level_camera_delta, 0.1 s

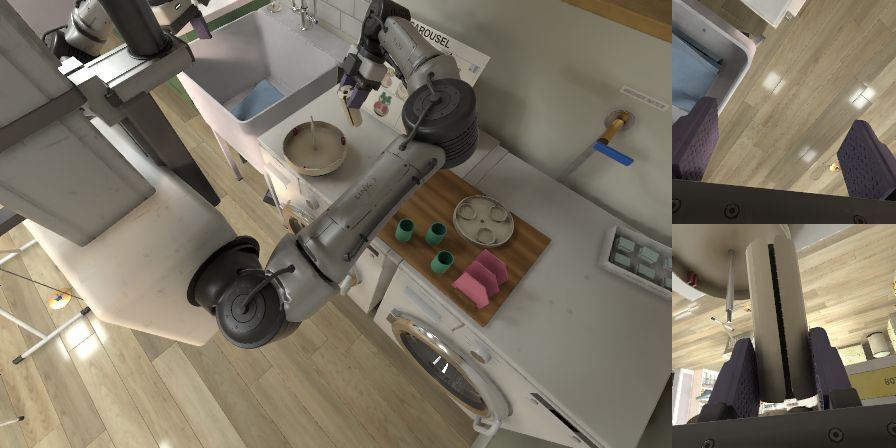R 24 509 623, -43 87 -23, 46 -1 -89, 39. L -369 451 750, 20 98 -7, -35 0 -94, 94. Base. Camera 770, -2 88 47, 100 2 0

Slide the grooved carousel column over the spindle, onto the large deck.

R450485520494504513494 L500500500 B500500500
